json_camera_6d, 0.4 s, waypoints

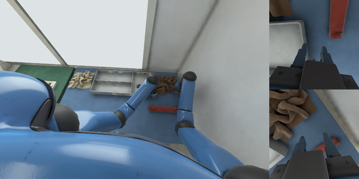R 344 38 830, 0 52 86, 82 49 -30, 50. L 115 54 829, 0 51 86, -31 82 -49, 40. Base. Camera 821, 0 -51 -86
{"right": {"position": [0.344, 0.038, 0.830], "rotation": [0.574, -0.701, 0.422, 0.819, 0.492, -0.295], "gripper": 0.050}, "left": {"position": [0.115, 0.054, 0.829], "rotation": [0.952, 0.263, -0.157, -0.306, 0.818, -0.487], "gripper": 0.040}, "base": [0.000, 0.000, 0.000]}

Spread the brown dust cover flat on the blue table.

{"right": {"position": [0.352, 0.028, 0.841], "rotation": [0.745, -0.570, 0.345, 0.667, 0.639, -0.383], "gripper": 0.044}, "left": {"position": [0.145, 0.038, 0.840], "rotation": [0.950, 0.267, -0.160, -0.312, 0.816, -0.486], "gripper": 0.036}, "base": [0.001, 0.000, -0.001]}
